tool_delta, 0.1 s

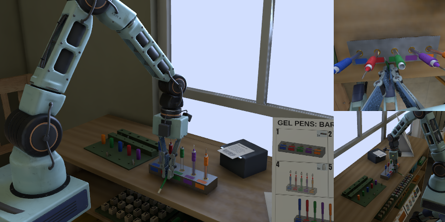R -2 595 1072, -6 99 -12, 90 0 -44, 4. Camera 644, 0 34 94, 100 1 0

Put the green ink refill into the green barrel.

R494500485500500500496
